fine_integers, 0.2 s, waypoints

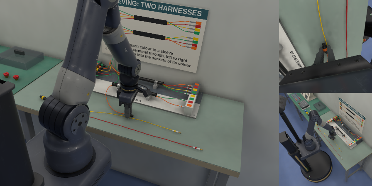R 383 -39 17, 1 0 -100, -98 -19 -1, 14. Base. Camera -380 -430 691, 76 34 -55, 44 -89 6
38344,-3909,1653,-24180,19957,-147,1439,0,0,0

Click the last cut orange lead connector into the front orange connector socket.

38344,-3909,5653,-24222,19990,-61,43,7,-13,-5
